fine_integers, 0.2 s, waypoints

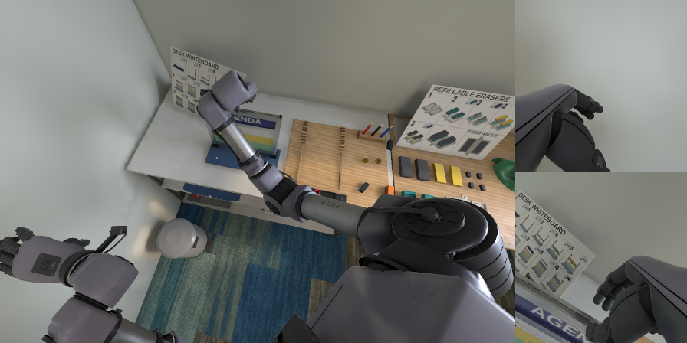R 600 -341 341, 12 -3 -99, 53 -84 9, 26, tips 15 27 124, 22 67 125, 5 67 125, -11 40 66, -27 38 59. L 560 273 397, 65 28 -71, -56 -45 -69, 96, tips 15 12 123, 26 -105 124, 5 -106 125, -16 -106 122, -40 -102 103. Base. Camera 202 -42 869, 29 -28 -92, -70 -71 0
59995,-34098,34130,29482,8572,1682,2572,1494,2651,12450,2227,6716,12535,500,6730,12523,-1130,4002,6577,-2705,3760,5890,56001,27302,39709,-21707,11468,-6297,9600,1503,1198,12309,2592,-10543,12443,500,-10620,12530,-1612,-10633,12168,-3973,-10203,10318,0,0,0

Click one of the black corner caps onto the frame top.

58793,-34653,35255,29571,6238,2905,2902,1494,2551,12450,2227,6816,12535,500,6831,12523,-1153,4019,6514,-2736,3758,5889,55970,27319,39696,-21709,11470,-6291,9600,1500,1194,12310,2592,-10540,12445,500,-10616,12531,-1611,-10633,12168,-3972,-10201,10319,9,-1,1
